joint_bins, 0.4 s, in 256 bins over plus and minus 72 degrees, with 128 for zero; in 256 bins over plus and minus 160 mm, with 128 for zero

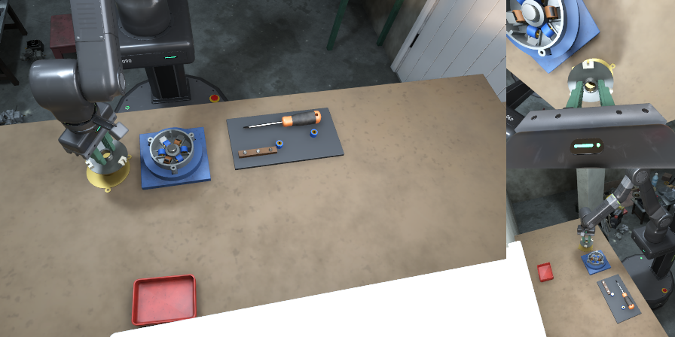R joints 4 40 88 0 52 -64, 548 -97 74, -1 0 -100, 86 -50 -1, 28. Torso joints 420. Base. Camera 986 120 750, -46 13 -88, 18 98 6

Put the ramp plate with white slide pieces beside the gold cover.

130 133 129 128 122 125 55 128 128 128 128
